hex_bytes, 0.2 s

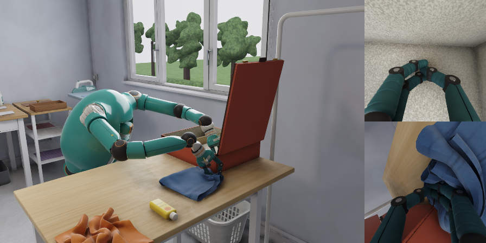R 171 596 1327, 63 77 13, -76 64 -10, 0, tips 0 2 142, 12 13 146, -12 16 149. L 207 604 1507, 37 83 -42, -76 1 -65, 0, tips 0 -2 141, 12 -3 144, -12 10 136. Base. Camera 624, 0 25 97, 100 1 0

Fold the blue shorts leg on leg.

7FC81C7EA7E4862871FF1800800800800800800800800800800800800800800800FEC800800800800800800800800800800800800
